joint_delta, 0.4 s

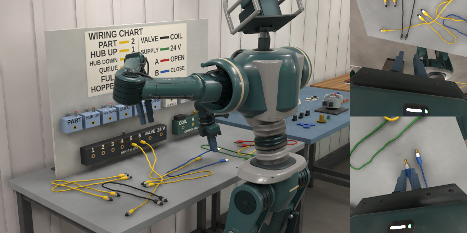R joints 91 21 -123 111 -96 74 21, 332 -116 57, -9 -24 -97, -94 35 0, 13. L joints 108 75 -97 125 -69 105 -128, 296 309 278, -26 0 -97, 0 -100 0, 27. Torso joints 492. Base. Camera -877 1416 723, 66 -70 -26, -73 -68 -1

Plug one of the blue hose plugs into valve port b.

R586481574390592582203487
